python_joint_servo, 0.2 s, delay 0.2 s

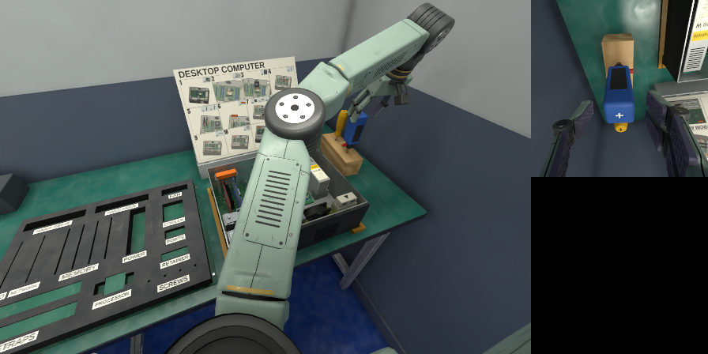R joints 28 111 87 50 96 98 113, 688 -535 205, 37 -6 -93, 16 99 0, 66. Torso joints 613. Base. Camera 233 -30 513, 67 -26 -69, -36 -93 0
arm.servo_j([0.480, 1.940, 1.524, 0.878, 1.670, 1.702, 1.973])
arm.gripper.move(0.066)
torso.move(0.613)
base.move(0.000, 0.000, 0.000)

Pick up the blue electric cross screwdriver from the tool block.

arm.servo_j([0.478, 1.893, 1.556, 0.881, 1.695, 1.658, 1.932])
